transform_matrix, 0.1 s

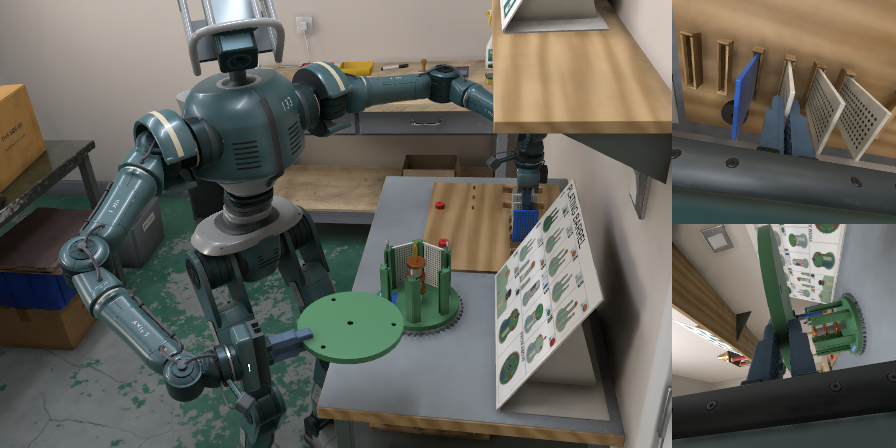R 565 -239 185, 27 96 -2, -1 -2 -100, 12. L 458 499 99, 0 0 -100, -64 77 0, 3. Base. Camera 1310 -680 905, -71 50 -50, 62 78 -8
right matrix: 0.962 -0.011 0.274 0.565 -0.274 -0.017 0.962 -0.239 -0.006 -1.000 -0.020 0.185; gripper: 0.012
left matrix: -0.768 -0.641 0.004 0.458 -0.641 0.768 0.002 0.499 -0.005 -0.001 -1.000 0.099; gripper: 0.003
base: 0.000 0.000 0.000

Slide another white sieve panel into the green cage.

right matrix: 0.962 -0.008 0.274 0.565 -0.274 -0.009 0.962 -0.239 -0.006 -1.000 -0.011 0.186; gripper: 0.000
left matrix: -0.767 -0.641 0.005 0.457 -0.641 0.767 0.002 0.498 -0.005 -0.001 -1.000 0.125; gripper: 0.000
